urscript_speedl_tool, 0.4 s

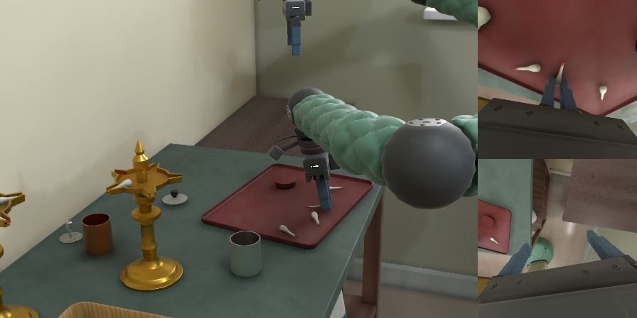R 129 378 1718, 0 100 0, -3 0 100, 110. L 162 617 1271, 17 98 -3, 20 0 98, 11. Camera 1457, -1 37 93, 100 4 0

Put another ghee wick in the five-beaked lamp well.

speedl(in_tool([0.000, 0.000, 0.000, 0.00, 0.00, 0.00]), a=5) # right
rq_move(0) # right
speedl(in_tool([0.062, -0.079, -0.136, 0.03, 0.01, 0.10]), a=5) # left
rq_move(232) # left
